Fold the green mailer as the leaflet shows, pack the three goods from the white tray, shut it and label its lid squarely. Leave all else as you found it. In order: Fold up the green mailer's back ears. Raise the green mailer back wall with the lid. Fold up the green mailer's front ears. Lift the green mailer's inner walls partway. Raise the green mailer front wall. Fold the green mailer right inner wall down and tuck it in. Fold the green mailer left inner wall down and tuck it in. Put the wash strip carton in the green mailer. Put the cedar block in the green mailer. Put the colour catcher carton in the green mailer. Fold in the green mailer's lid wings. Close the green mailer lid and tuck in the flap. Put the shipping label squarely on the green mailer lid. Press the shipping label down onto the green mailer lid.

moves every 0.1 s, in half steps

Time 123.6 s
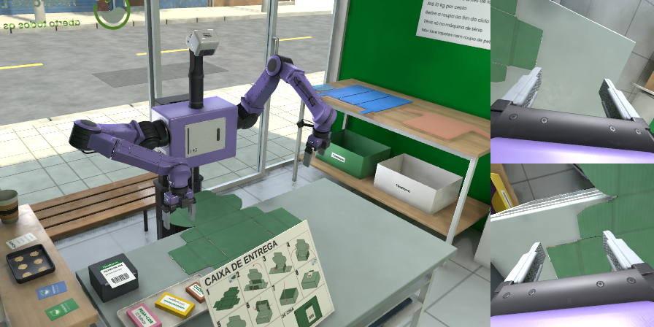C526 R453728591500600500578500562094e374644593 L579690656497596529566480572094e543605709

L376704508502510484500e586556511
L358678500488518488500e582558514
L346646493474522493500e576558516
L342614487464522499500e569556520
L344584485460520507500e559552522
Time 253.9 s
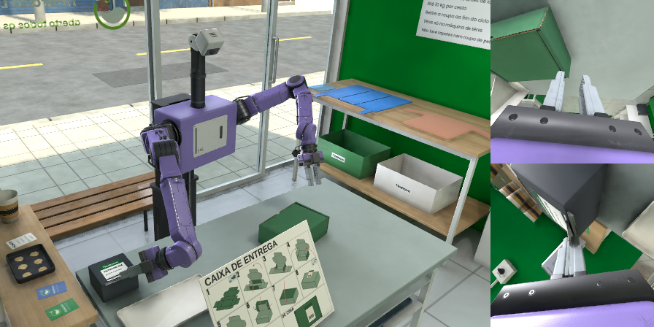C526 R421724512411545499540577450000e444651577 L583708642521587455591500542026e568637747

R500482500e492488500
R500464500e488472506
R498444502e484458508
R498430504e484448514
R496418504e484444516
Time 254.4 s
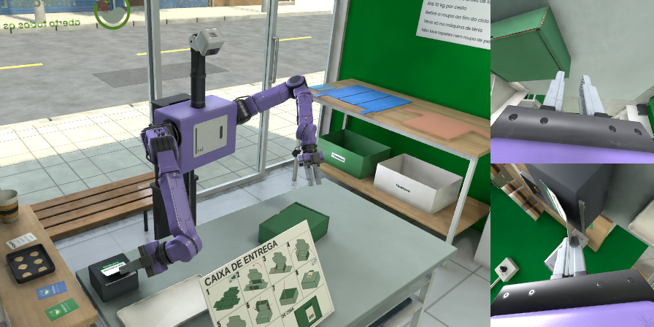C526 R421717512411545499540577450000e443646578 L583708642521587455591500542026e568637747

R498406502e483442518
R502388498e483438522
R504380496500500500500
R504402496
hold
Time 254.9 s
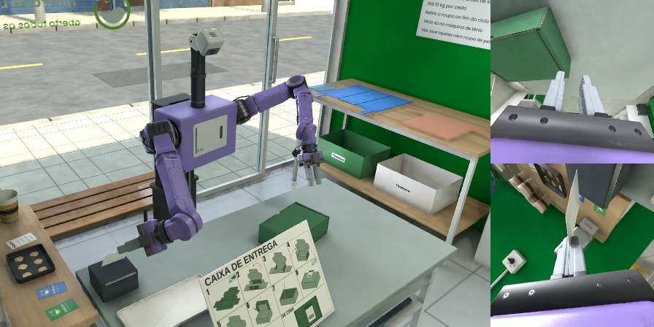C526 R421698512411546498540576450000e440635582 L583708642521587455591500542026e568636747

hold
hold
hold
hold
hold
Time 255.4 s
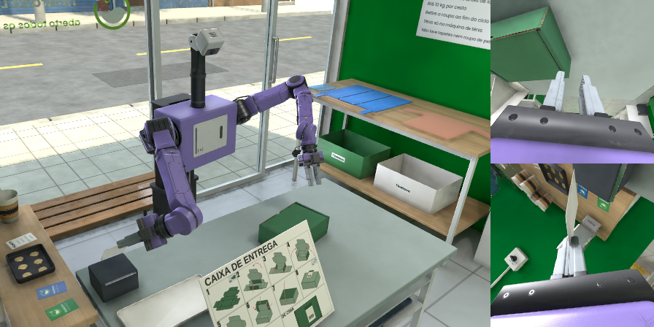C526 R421695512411545498540577450000e440634582 L583708642521587455591500542026e568636747

hold
R500498502
L500500502
hold
hold
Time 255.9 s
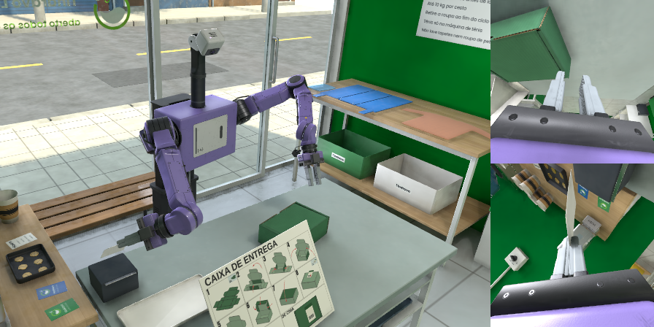C526 R421694512411545498540577450000e440634582 L583708642521587455591500542026e568636747

hold
hold
R537474531517508474500
R574452562534516447500
R609440593548526423500e471452523
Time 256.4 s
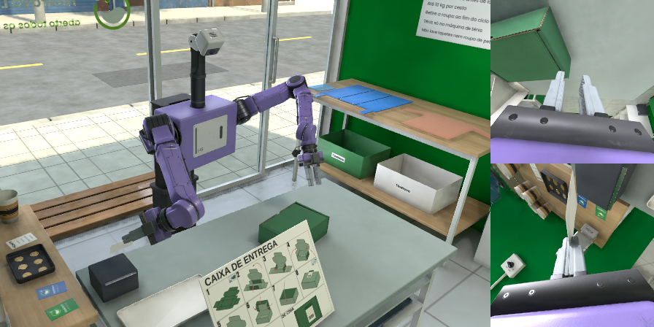C526 R427691516418557507548575454000e439631584 L583708642521587455591500542026e568636747

R629446612555532414500e473462521 L500498502
R636458620557536412500e482474513
R642468620559540414500e490484510
R645472618558544418500e490490506
R647472618560548424500e484494502
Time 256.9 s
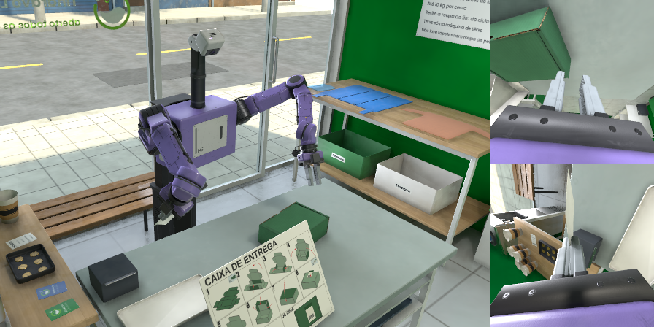C526 R452684538464581546574555462000e435625587 L583708642521587455591500542026e568637747

R647468618560554428500e472494497
R647466618562558434500
R647464616564564438500
R649462612566568444500
R651462609570572450500
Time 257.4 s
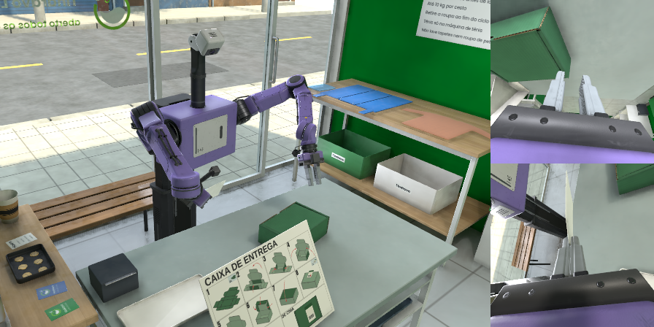C526 R479679560518560578578540451000e429624587 L583708642521587455591500542026e568636747

R655464607571576456500
R657468605575582464500e464482513
R659476601579586472500e474480515
R659488595585590483500e486482516
R655500591588590493500e498488510
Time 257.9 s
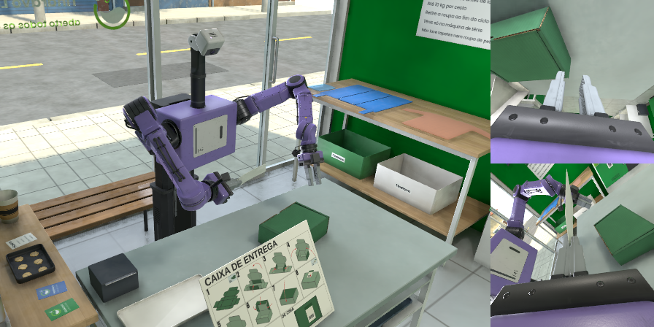C526 R509673579567512573557553438000e423621589 L583708642521587455591500542026e568637747

R651520587592588507500e512496504
R646540582593584521500e526506497
R638564584597576533500e544518489
R629586586597568543500e565528484
R617610588595558549500e585540483
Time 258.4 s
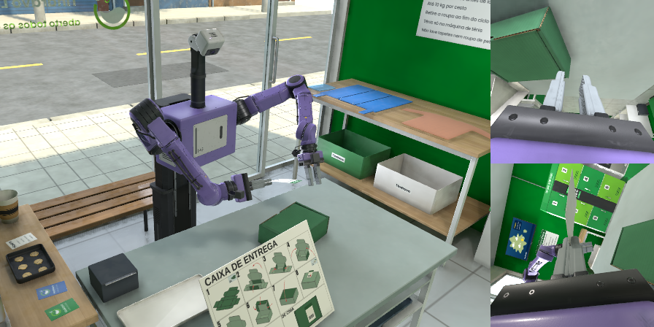C526 R536681594595491530520590462000e428622588 L583708642521587455591500542026e568637747

R607628587590548553500e602550487
R592646583582538552500e610562489
R576648576573528546500e610570495
R550616556551518534500
R527572535531510521500
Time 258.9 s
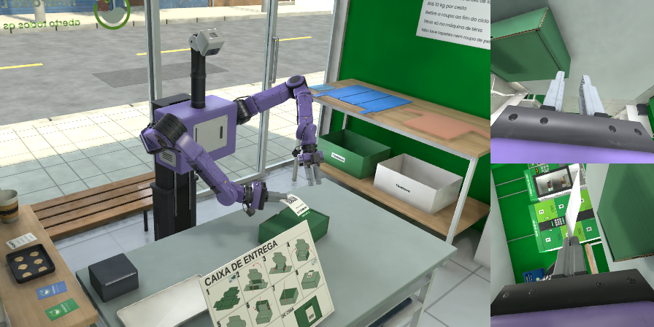C526 R552705607599510509489599507000e447633586 L584708642521587455591500542026e568637747

hold
R502512508506502504500
hold
hold
R500520500 L493506462
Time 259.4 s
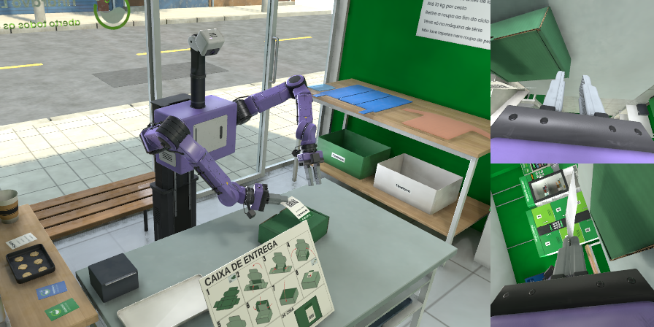C526 R553708609599512509487598511000e450635586 L583708642521587455591500542026e568637747

R500538500 L484510423e504494422
R498548500 L475514389
R498550498 L472518373
R496544502 L470520369
R494536506 L466522369498500500500e482514369
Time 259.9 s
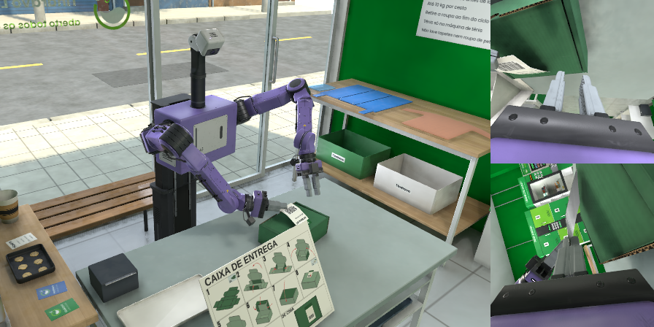C526 R553716609599512509487598511000e453641584 L579711622521587456591500542026e568635729

R492532510 L462524373e478522373
R492530510 L456530377e472530377
R490532508 L450538378e466534381
R492530506 L447544386e461540389
R492524506 L458552417
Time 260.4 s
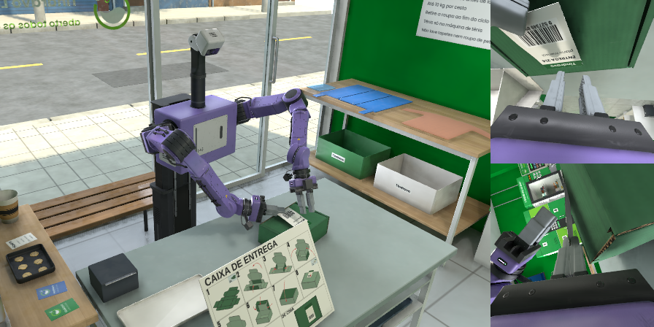C526 R551722610599512509487598511000e455645583 L571717599521587455591500542026e562641705

L473558451
L489554480
R500500502500500500512 L496544494
L500530500
R500496500
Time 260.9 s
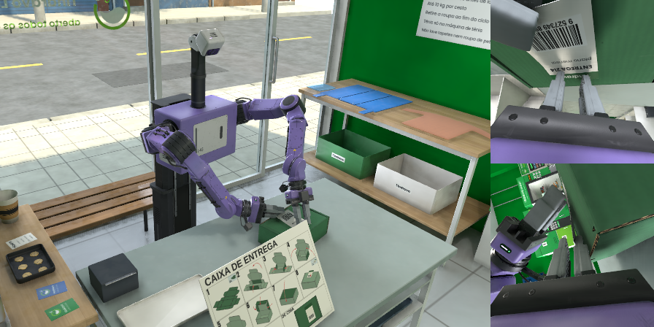C526 R551723611599512509487598511012e455647583 L569725595521587455591500542026e559646698

R500494500
R498492502
R488494510e498490502
R475498519
R463502531
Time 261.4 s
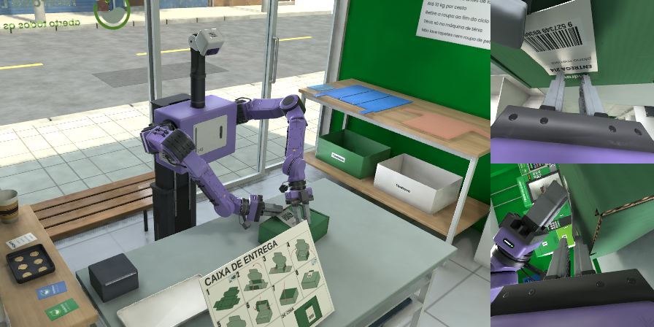C526 R549722612599512509487598511012e454646583 L569725595521586454591500542026e559646698

R457504537
R451510539502500504500
R447520538506500508500e490504494
R453540521517500521500e492496498
R466556501527500531500
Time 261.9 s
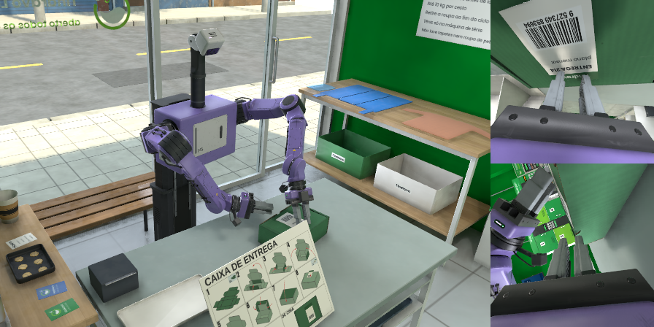C526 R540725619598517509482597515012e452646582 L569725595521586454591500542026e560645698

R488558484527500531500
R505548476521500525500 L498506502
R511532478 L486506512
R508516486506500508500 L471506525e504484514
L457506537
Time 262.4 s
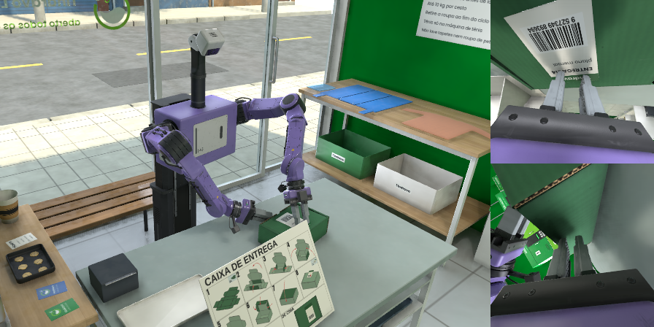C526 R539733616595528512469592526012e452646582 L567725597522586454591500542026e559644698

L449504542
L447504544
L447504544
L447504544e495470518
L447502544
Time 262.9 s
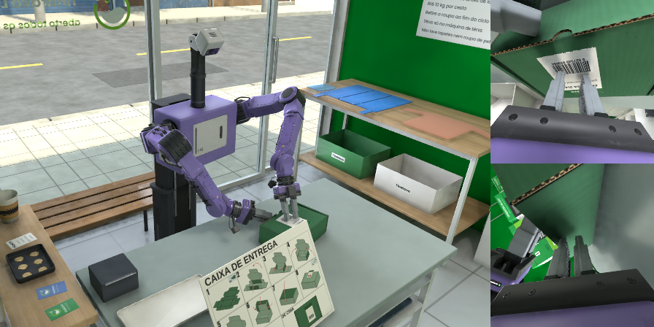C526 R539733615595529512469591526012e452645582 L557726605521586454591500542026e559638702

L449502544
R500500502 L455498547
R490496510 L474474555
R480490515500500500528 L502448570e512458574
R469476519 L537436595e527462613
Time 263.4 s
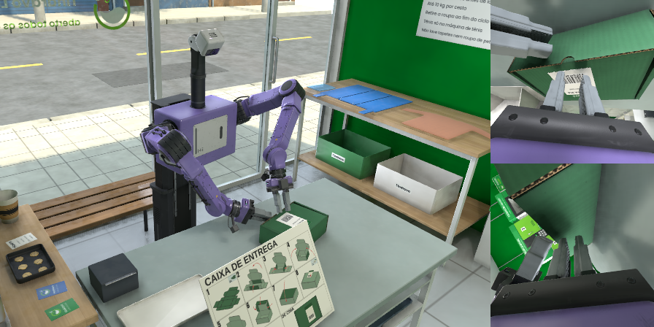C526 R538732616595529512469591526027e452645582 L552722615521586454591500542026e558631708

R466466515 L565440618e536474643
R464456509 L584448635e535488665
R464452503 L592454643e529504677
R464450501 L594458643e520520685
R466452501 L588462637e511534680
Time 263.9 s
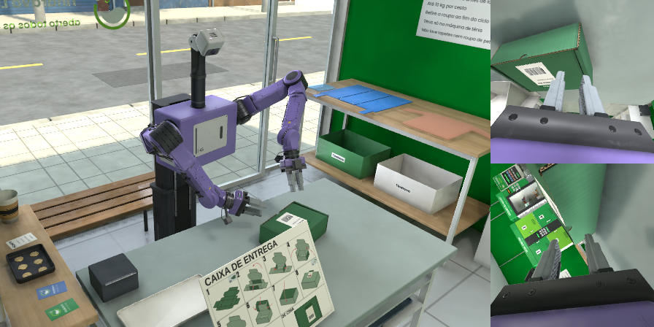C526 R531724618595529512469591526040e445638582 L567712640521586454591500542026e564629737

R474464501 L565472602
L538484563
hold
hold
hold
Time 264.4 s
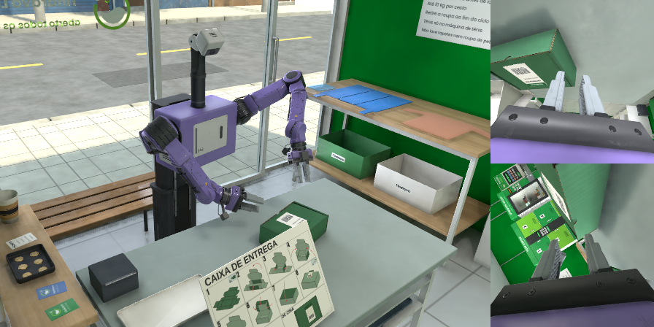C526 R529720618595529512469591526040e440634582 L573710650521587454591500542026e565633754

hold
hold
hold
hold
L502498500
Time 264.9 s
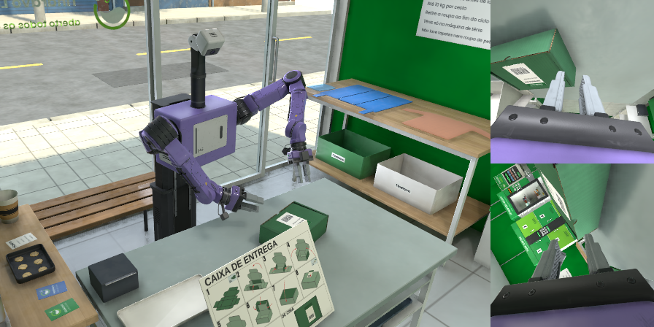C526 R529720618595529512469591526040e440634582 L574710650521587455591500542026e565633754

hold
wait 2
L500500500
hold
hold
R481476469500500500540e460472505 L512484514500500500540
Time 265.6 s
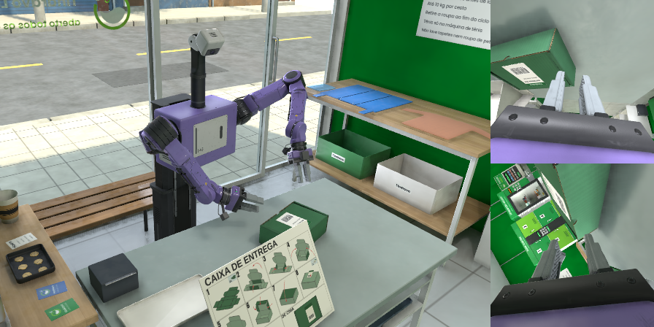C526 R529720618595529512469591526040e440634582 L574710650521587455591500542026e565633754

R460452439500500500540e418450512 L523466531500500500540
R443428412500500500540e377432520 L535450545500500500540
R437424406500500500520e367436528 L535446549500500500529
R450442428 L525458539
R469466455 L515476522
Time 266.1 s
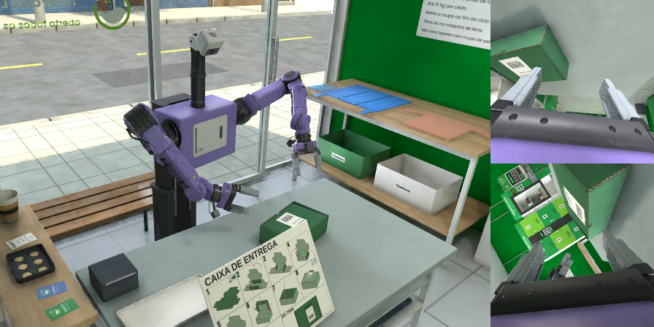C526 R520710605595529512469591526093e422625586 L579702657521586454591500542094e563636764

hold
hold
hold
hold
hold
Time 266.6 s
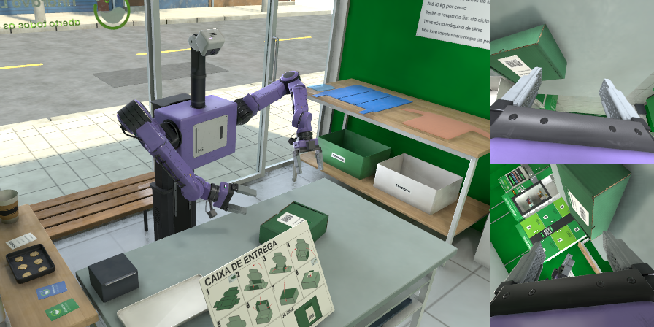C526 R518708602595529512469591526093e418623587 L580701658521587455591500542094e563637765

hold
hold
hold
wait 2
L500500498
L500500498
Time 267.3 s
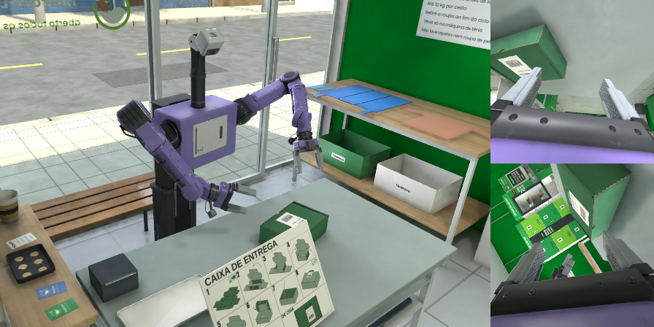C526 R518708602595529512469591526093e418623587 L580701658521587455591500542094e563636765

hold
hold
hold
hold
hold
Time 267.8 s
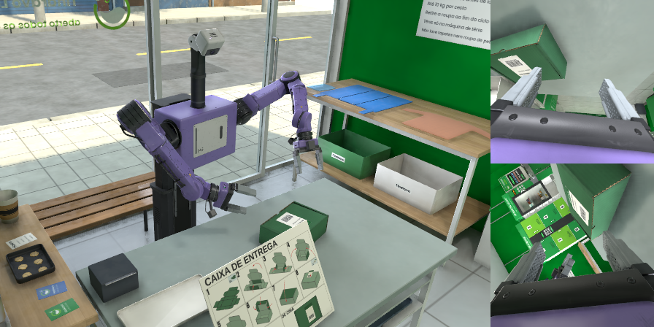C526 R518708602595529512469591526093e418623587 L580701658521587455591500542094e563636765

hold
hold
hold
hold
hold
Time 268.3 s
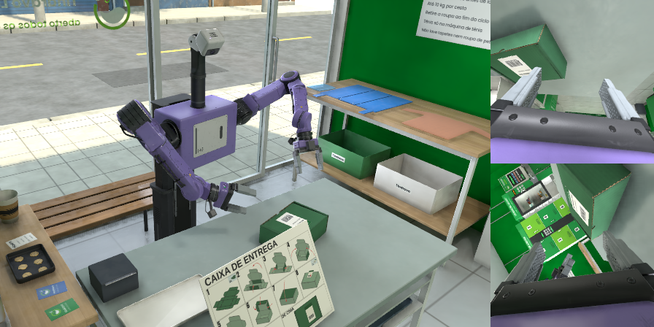C526 R518708602595529512469591526093e418623587 L580701658521587455591500542094e563636765

done
